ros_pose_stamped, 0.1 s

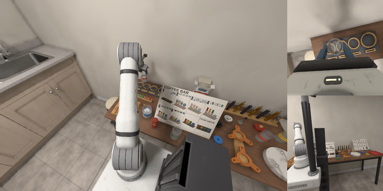R 297 -689 188, -6 -46 -88, -99 13 0, 51. Base. Head -66 47. Camera -44 77 757, 28 -62 -73, -91 -41 0
pose: {position: {x: 0.2965, y: -0.6889, z: 0.1884}, orientation: {x: 0.641, y: -0.729, z: 0.161, w: 0.179}}
gripper: {position: 0.0508}
base: {forward: 0.0000, left: 0.0000, turn_left: 0.000}
head: {pan: -1.149, tilt: 0.820}

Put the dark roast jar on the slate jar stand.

pose: {position: {x: 0.3321, y: -0.6854, z: 0.1685}, orientation: {x: 0.681, y: -0.691, z: 0.170, w: 0.170}}
gripper: {position: 0.0413}
head: {pan: -1.148, tilt: 0.820}
